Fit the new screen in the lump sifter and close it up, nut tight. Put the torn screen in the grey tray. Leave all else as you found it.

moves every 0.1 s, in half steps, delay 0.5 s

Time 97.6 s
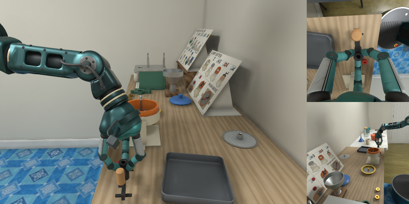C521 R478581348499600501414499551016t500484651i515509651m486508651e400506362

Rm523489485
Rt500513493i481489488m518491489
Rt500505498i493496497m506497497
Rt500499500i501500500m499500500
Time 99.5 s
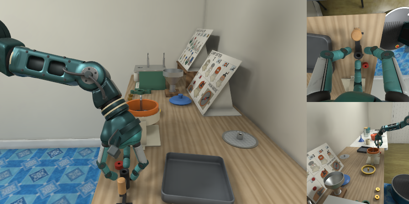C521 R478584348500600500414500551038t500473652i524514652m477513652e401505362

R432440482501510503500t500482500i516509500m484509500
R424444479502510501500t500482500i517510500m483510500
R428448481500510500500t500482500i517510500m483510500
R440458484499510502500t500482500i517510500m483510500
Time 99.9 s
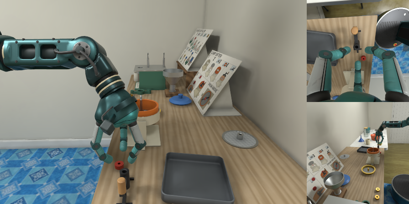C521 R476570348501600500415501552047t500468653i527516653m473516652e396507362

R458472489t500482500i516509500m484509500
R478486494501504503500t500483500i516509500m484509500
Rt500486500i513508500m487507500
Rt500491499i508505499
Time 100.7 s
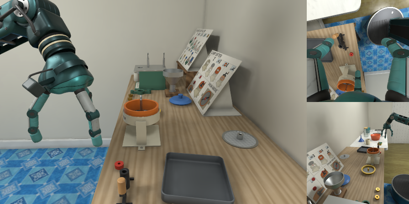C521 R454552342500600500421500561137t500423653i566538653m434538653e376509364

B500500504
B500500511
B500500521
B500500529
B500500537
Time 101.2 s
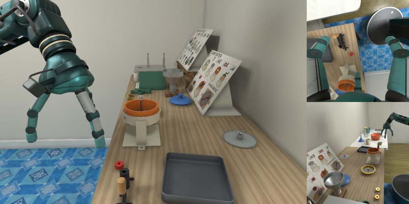C521 R454552342500600500421500561148t500417652i572541652m428541653e377509364

B500500544
B500500552
R502500501500498500500 B500500558
B500500564
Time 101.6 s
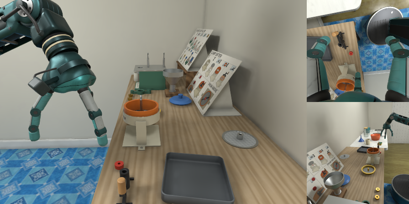C521 R455552345500600500419500559148t500417653i572541652m428541653e377509364

R499500501 B500500569
B500500574
B500500578
B500500581
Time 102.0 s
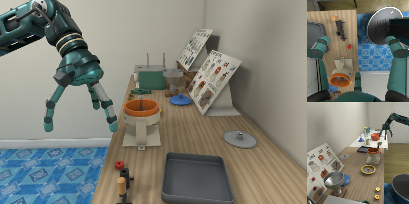C521 R456552357500600500412500548148t500417653i572541652m428541653e377509367

B500500583
B500500584
B500500585
B500500585
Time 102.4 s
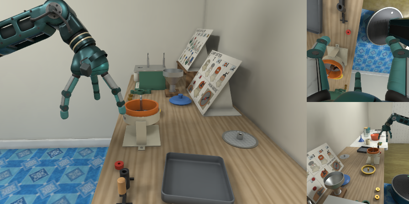C521 R455552378500600500404500529148t500417653i572541652m428541653e375509371

B500500584
B500500582
B500500578
B500500575
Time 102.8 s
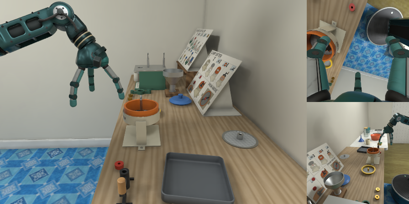C521 R449552401500600500400500505148t500417653i572541652m428541653e373509375

B500500571
B500500566
B500500559
B500500552
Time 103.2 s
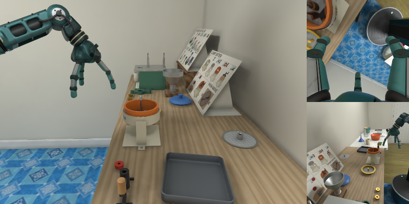C521 R436552423500600500402500480148t500417653i572541652m428541653e369509379

B500500545
B500500538
B500500531
R502500500 B500500523
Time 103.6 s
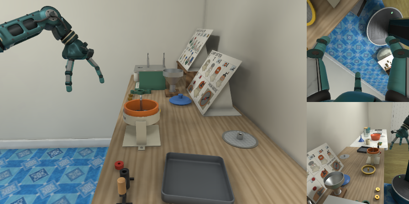C521 R422552438500600500408500460148t500417653i572541652m428541653e366509381

B500500514
R502500498500502500500
B506500502
B516500502
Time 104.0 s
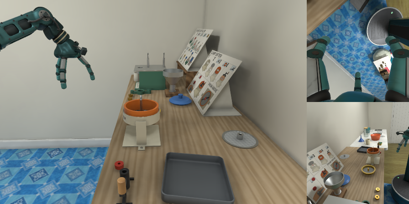C521 R411552446500600500415500448148t500417653i572541652m428541653e363509382

B528500504
B538500505
B548500507
B556500508
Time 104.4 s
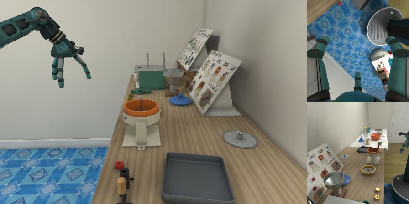C521 R407552449500600500417500444148t500417653i572541652m428541653e362509382

B563501510
R500500502 B566501511
B568501510
B567500508
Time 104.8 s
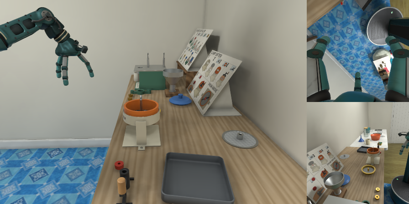C521 R409551458500600500417500444148t500417653i572541652m428541653e365509392

B564500509
B560501510
B554501510
B546500506
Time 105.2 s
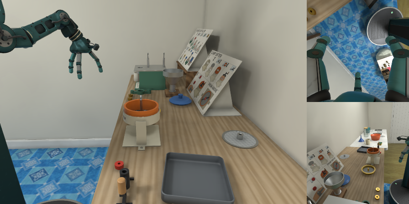C521 R413552485500600500419500441148t500417653i572541652m428541653e370509418

B536500503
B526500503
B513500502
B505500499
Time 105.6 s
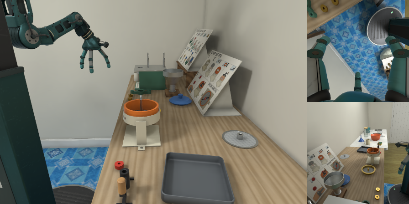C521 R417552514500600500421500439148t500417653i572541652m428541653e376509445

B504500491
B508500481
B512500470
R504502507 B517499461
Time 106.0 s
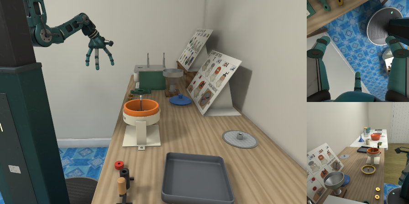C521 R418552531500600499422499438148t500417653i572541652m428541653e379509461

B521499452
B525499445
B528498438
R500500496 B531498431
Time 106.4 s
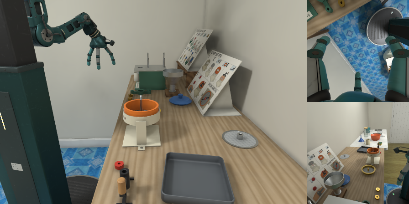C521 R421551531500600500420500440148t500417653i572541652m428541653e380509463

B533498427
B535498423
B536497418
B537497417
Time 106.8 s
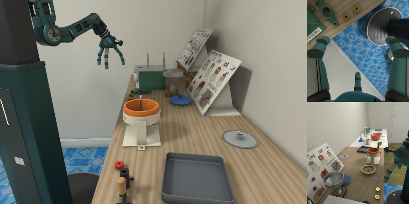C521 R435552533500600500413500451148t500417653i572541652m428541653e385509470

B537497418
R502500498 B536497420
B535497421
B534497425
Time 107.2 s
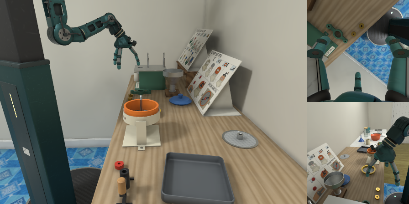C521 R457552531500600500404500471148t500417653i572541652m428541653e395509481

B532498430
R500500500 B529498436
B526498442
B523498449
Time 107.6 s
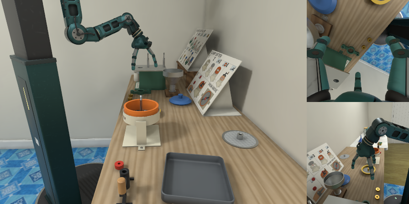C521 R481552523500600500400500495148t500417653i572541652m428541653e408509490

B519499459
B515499468
R498498501 B510499477
B506499486
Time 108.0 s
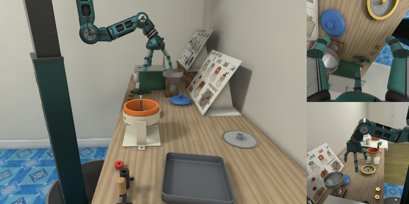C521 R500552512500600500401500516148t500417653i572541652m428541653e422509495

R497498503 B502499493
B500499492
R497500500 B499499483
B500499472
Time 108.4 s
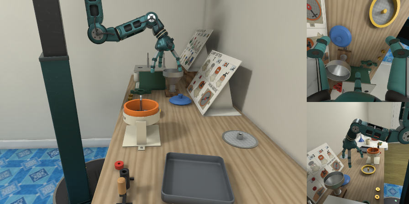C521 R511552503500600500404500529148t500417653i572541652m428541653e431509496

B500499463
B500499455
R501500499 B500499447
R500500497 B500499439
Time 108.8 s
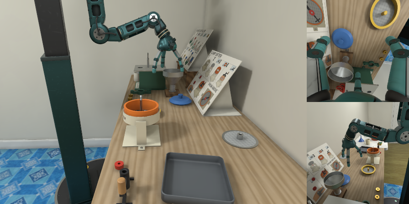C521 R512552502500600500405500532148t500417653i572541652m428541653e432509496

B500499434
B499499428
B499499423
B500499419
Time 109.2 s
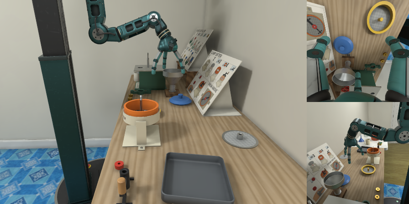C521 R513552491500600500409500541148t500417653i572541652m428541653e433509495

B500499418
B499499417
B499499417
B499499418
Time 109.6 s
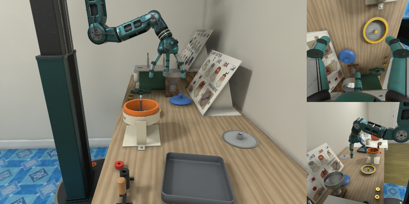C521 R512552472500600500418500558148t500417653i572541652m428541653e434509491

B499499421
B499499424
B499499429
B499499434
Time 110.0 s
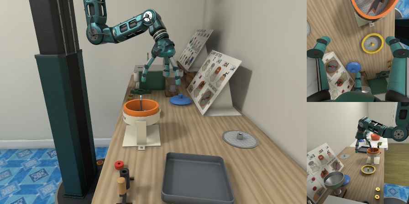C521 R505552449500600500435500576148t500417653i572541652m428541653e434509486

B499499441
B499499449
B499499457
B500499466
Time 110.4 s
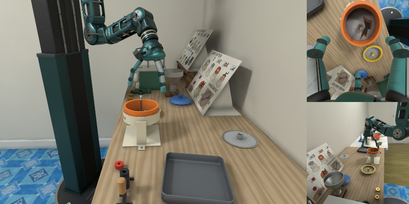C521 R493552429500600500454500589148t500417653i572541652m428541653e433509481

B500499475
R502500502 B499499486
B499499494
hold
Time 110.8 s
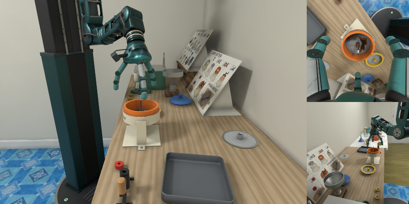C521 R481552415500600500471500596148t500417653i572541652m428541653e431509478

hold
hold
B500500500
E490498
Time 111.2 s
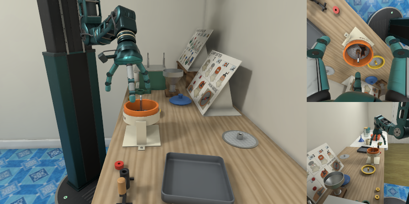C521 R476552410500600500478500598148t500417653i572541652m428541653e430509476

E465494
E433489
E407485
E400484
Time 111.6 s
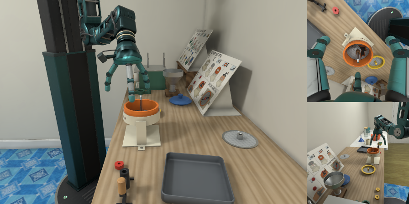C521 R475552410500600500479500598148t500417653i572541652m428541653e430509477

E415487
E446492
hold
hold
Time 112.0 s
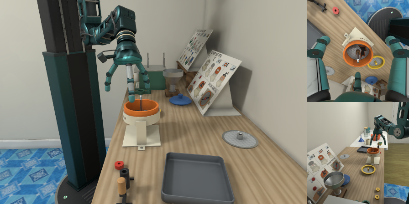C521 R475552410500600500479500598148t500417653i572541652m428541653e430509477

hold
hold
hold
hold
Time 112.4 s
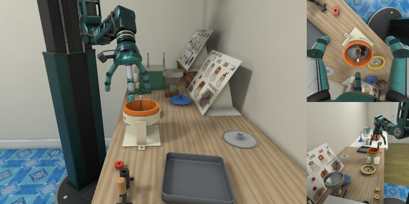C521 R475552410500600500479500598148t500417653i572541652m428541653e430509477

R514500514500494500500
R531502529500486500500
R544512541500478500500
R547528544500476500500
R531548531500484500500
R512564511
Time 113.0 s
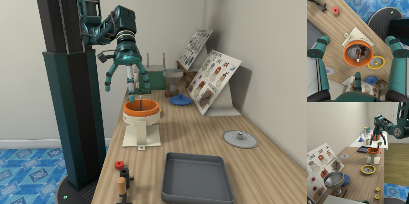C521 R475552410500600500479500598148t500417653i572541652m428541653e430509476

R500562500
R499550498
R500536500
R500524500
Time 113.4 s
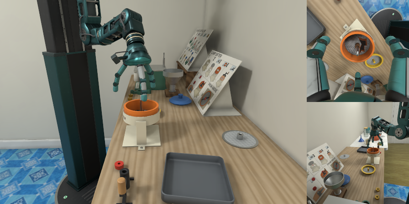C521 R483555418500600500465500594148t500417653i572541652m428541653e429509477

R500512500
hold
hold
Rt500503500i497498500m502499500
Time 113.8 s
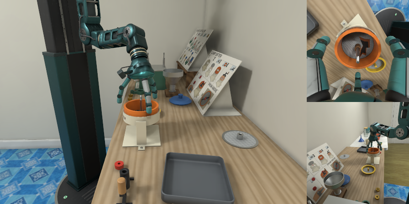C521 R485567419499600500463500593148t500417653i572541652m428541653e428509478

Rt500508500i492496500m507496500
Rt500512500i489494500m510495500
Rt500510500i491495500m509495500
Rt500507500i496498500m503498500
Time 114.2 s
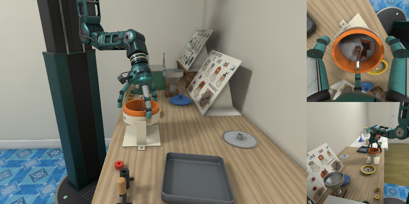C521 R485570419500600500463500593148t500417653i572541652m428541653e428509478

Rt500497500i499500500m499501499
Rt500503502i487493502m511494502
Rt500513503i475486502m524486502
R500498500t500522502i466481499m533481500
R500490500
